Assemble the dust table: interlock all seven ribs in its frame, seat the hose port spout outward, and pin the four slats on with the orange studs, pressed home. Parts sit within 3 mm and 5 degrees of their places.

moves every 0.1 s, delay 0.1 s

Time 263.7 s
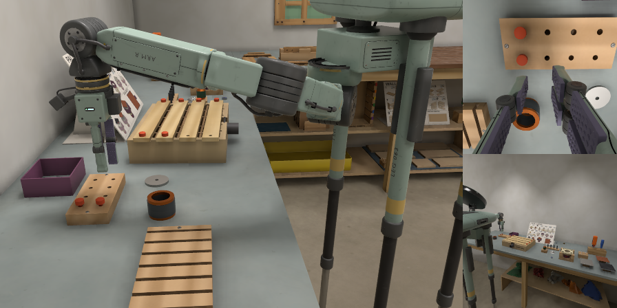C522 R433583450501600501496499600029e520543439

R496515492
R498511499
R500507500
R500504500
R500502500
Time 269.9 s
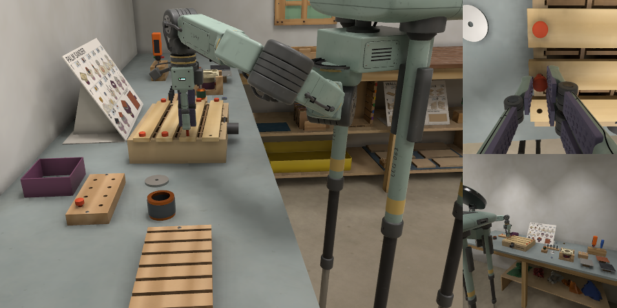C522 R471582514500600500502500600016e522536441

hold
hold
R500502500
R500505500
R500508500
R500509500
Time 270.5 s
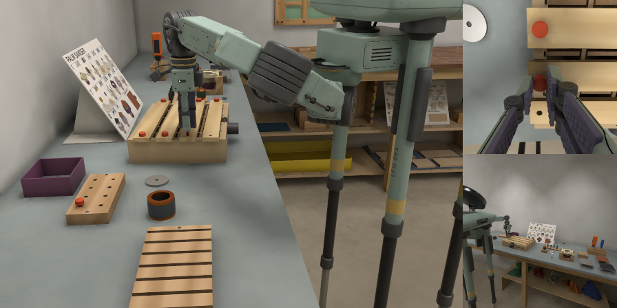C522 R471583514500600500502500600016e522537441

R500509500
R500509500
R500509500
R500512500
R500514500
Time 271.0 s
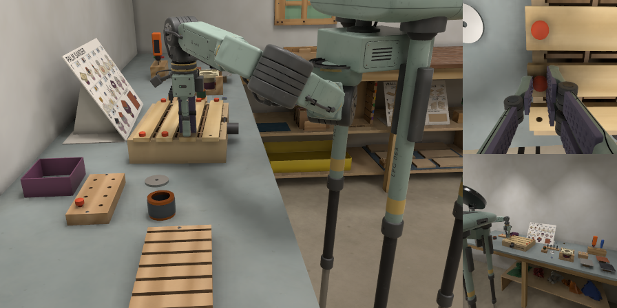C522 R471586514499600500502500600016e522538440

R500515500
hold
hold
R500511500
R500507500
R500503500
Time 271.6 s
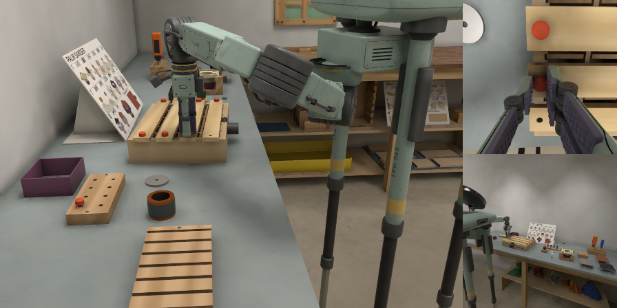C522 R471587514500600500502500600016e522538440

R500499500
R500498500
hold
hold
R500500500
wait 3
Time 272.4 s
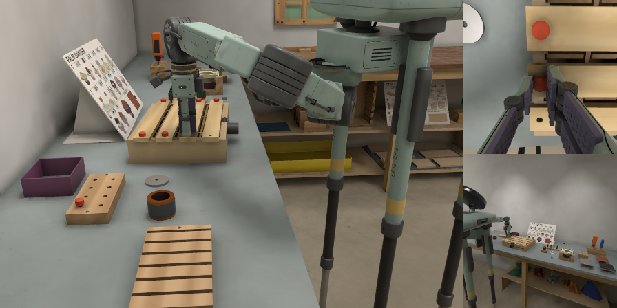C522 R471587514500600500502500600016e522538440

R500500500500500500510
hold
hold
hold
hold
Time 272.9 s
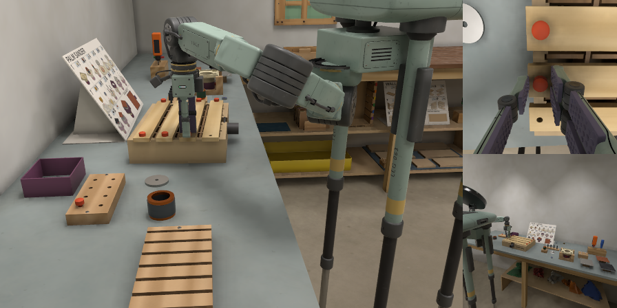C522 R471587514500600500502500600026e522538440

hold
R500489500
R498479497
R489475485500499500503
R479479471
R472487461
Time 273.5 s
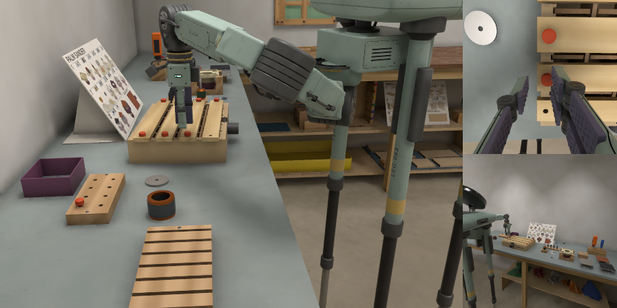C522 R468578510500600500501500600029e523535441

R470496457500499500500
R470502457
R468504456499499500500
R469505457499498500500
R469505458
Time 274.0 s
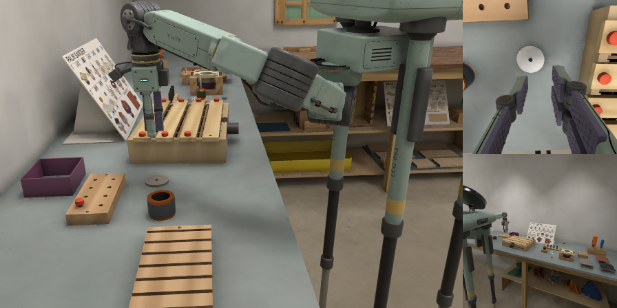C522 R452577487501600501499499600029e524539439

R469504458499499501500
R468504456499499501500
R469505457
R469506457499499501500
R469507457
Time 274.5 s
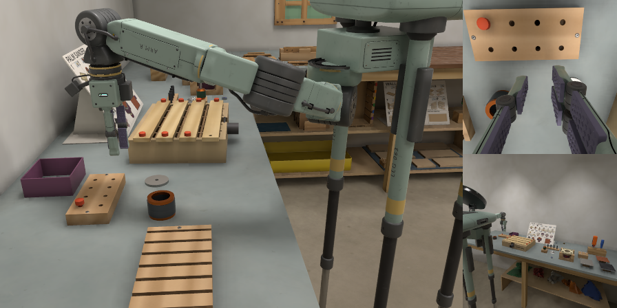C522 R435579464501600501497499600029e519542440

R470509459499499501500
R473514464499499501500
R478518471499499501500
R486518482
R493515492
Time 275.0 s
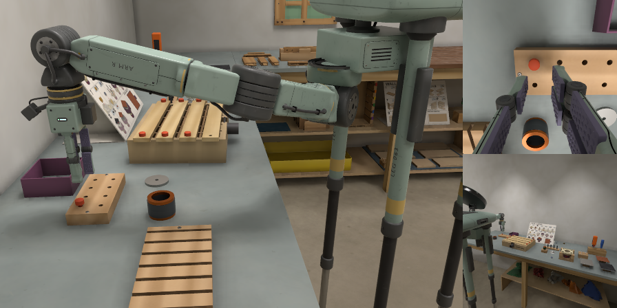C522 R422586445501600501495499600029e510546445

R497512499
R499508500
R500504500
R500502501
hold
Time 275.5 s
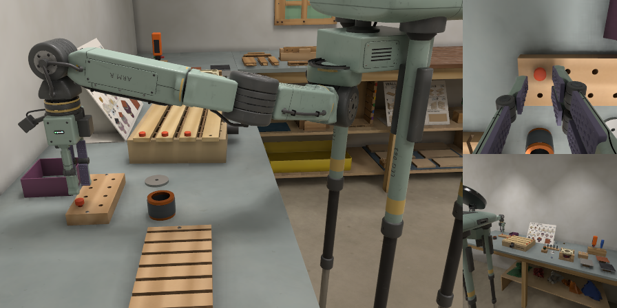C522 R421590444500600500495500600029e509549445

R500500500
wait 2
R500508500
R500516500
R500517500
R500513500
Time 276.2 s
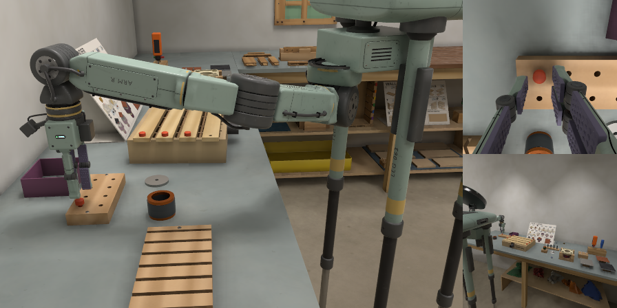C522 R421594444500600500495500600029e510550444

R500508500
R500505500
R500502500
hold
R500500500500500500471
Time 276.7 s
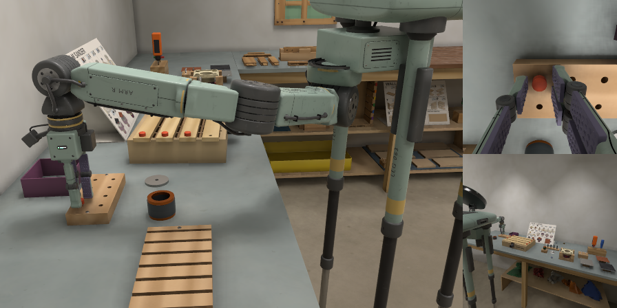C522 R421598444500600500495500600029e510552443

hold
hold
hold
hold
hold
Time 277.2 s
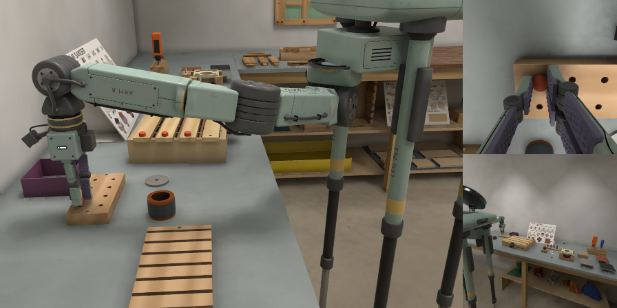C522 R421598444500600500495500600016e510553443

hold
hold
hold
hold
R500489500
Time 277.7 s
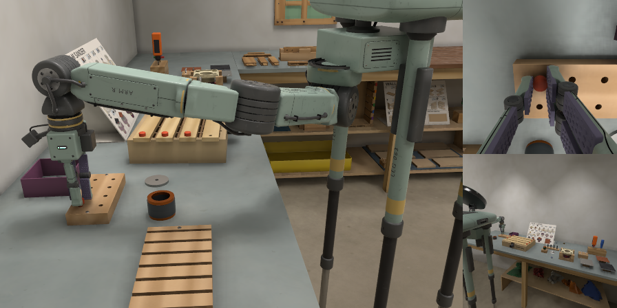C522 R421598444500600500495500600016e510552443

R500476500
R501461501
R504453503
R514459515
R526471529
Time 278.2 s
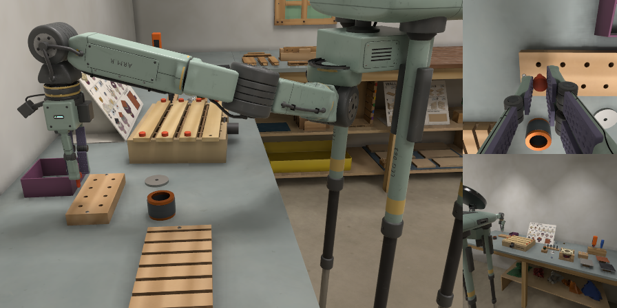C522 R422581445500600500495500600016e509545446

R535484537500501499500e526494484
R538493540
R538499541501501499500
R539500541501501499500
R539500541501501499500
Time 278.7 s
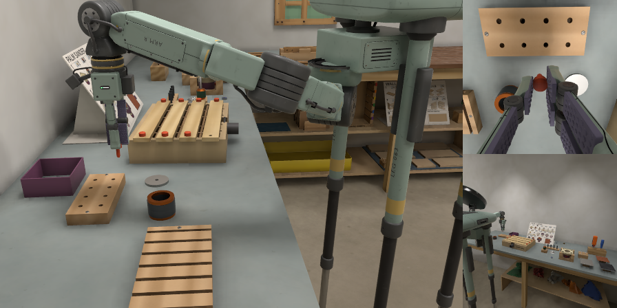C522 R440575465499600499497501600016e522541439

R539500542501501499500
R538500541501501499500
R538500541501501499500
R538501541501501499500
R539501541501501499500
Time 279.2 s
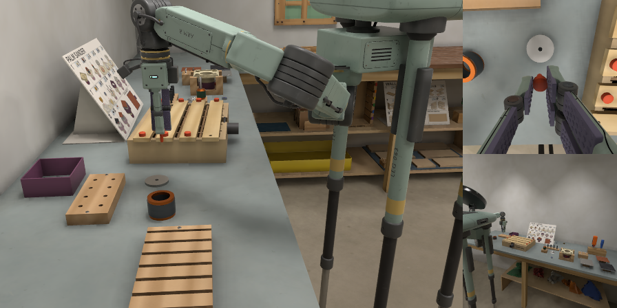C522 R461574487499600499499501600016e531538436

R539500542501501499500
R538500541501501499500
R536502538
R533504534501501499500
R524505526
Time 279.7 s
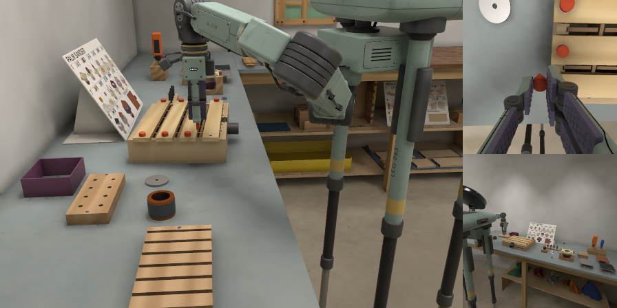C522 R480575508500600499501501600016e534533437

R515506516
R507507509
R503506503501501500500
R500504500
R500503500
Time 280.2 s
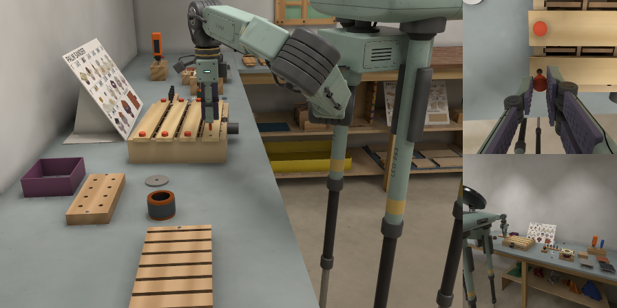C522 R486578514500600500502500600016e533531438

hold
hold
hold
R499503499501500500500
R499506499502500501500
R500507499502499501500
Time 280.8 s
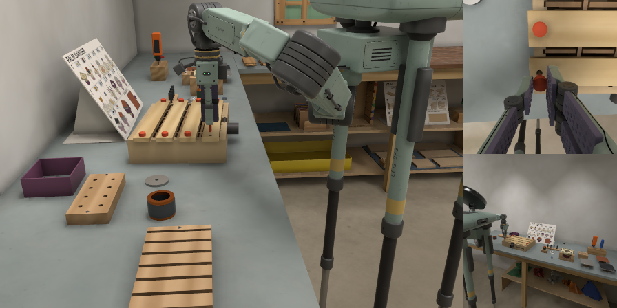C522 R486579514500600501502499600016e533532438

R500506499
R500506500
R500505500
R500503500
hold
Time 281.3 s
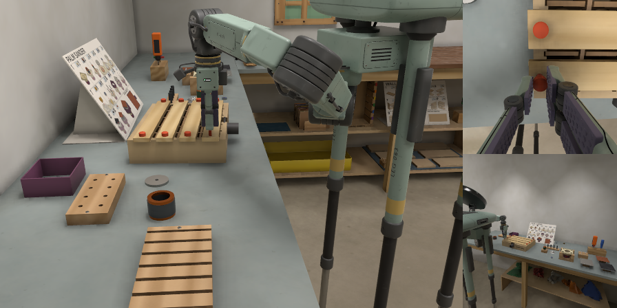C522 R486582514499600502501498600016e534534436

hold
hold
R500502500
R500505500
R500508500
R500509500e497507498
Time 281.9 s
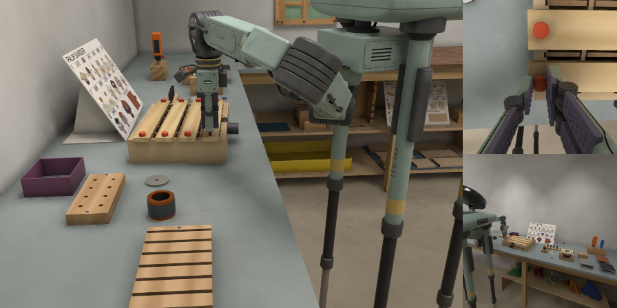C522 R486584514499600502501498600016e534535436

R500509500
R500509500
R500508500
R500512500
R500514500
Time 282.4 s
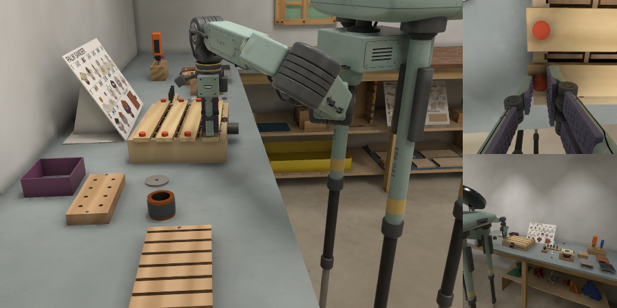C522 R486586514499600502501498600016e533537436

R500515500
R500515500500501499500
hold
hold
R500511500
R500508500
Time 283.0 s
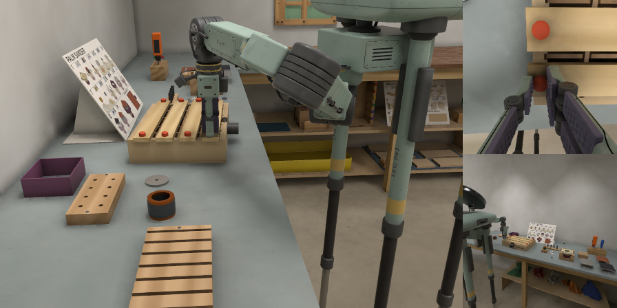C522 R486587514499600502502498600016e533537436

R500503500
R500499500
R500498500
hold
hold
R500500500
